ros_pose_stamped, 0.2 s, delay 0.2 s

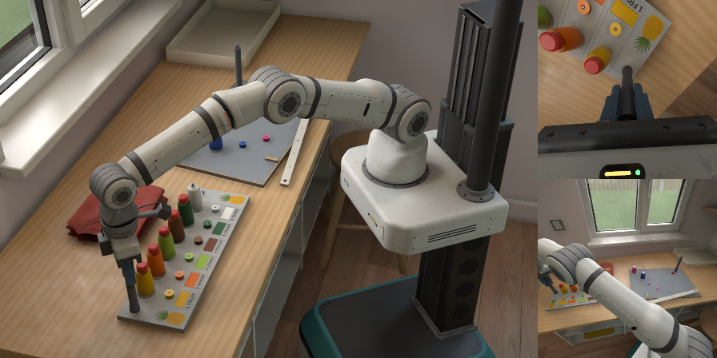R 757 208 120, 0 0 -100, -5 100 0, 17. Base. Camera 820 1350 1176, -24 -76 -60, -95 32 -2
pose: {position: {x: 0.7565, y: 0.2080, z: 0.1199}, orientation: {x: -0.023, y: 1.000, z: 0.001, w: 0.002}}
gripper: {position: 0.0170}
base: {forward: 0.0000, left: 0.0000, turn_left: 0.000}

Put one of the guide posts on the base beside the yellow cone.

pose: {position: {x: 0.7568, y: 0.2081, z: 0.1176}, orientation: {x: 0.378, y: 0.926, z: 0.000, w: -0.002}}
gripper: {position: 0.0131}
